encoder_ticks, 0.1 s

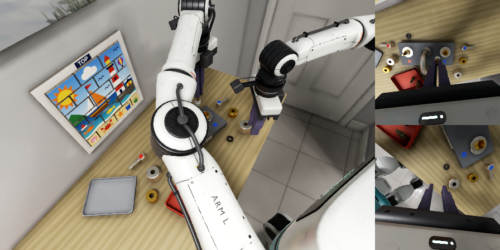R joints 105 28 -93 108 104 -90 -158, 396 -76 117, 0 0 -100, 85 -53 0, 26. L joints 108 -2 -95 41 -74 101 60, 569 23 191, -1 0 -100, 29 -96 -1, 6. Torso joints 334. Base. Camera 174 281 660, 52 -28 -81, -54 -84 -6
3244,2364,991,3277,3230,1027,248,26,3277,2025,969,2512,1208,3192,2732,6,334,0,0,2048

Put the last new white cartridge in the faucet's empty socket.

3245,2364,991,3277,3230,1027,249,26,3229,1968,957,2465,1184,3148,2656,0,334,0,0,2048
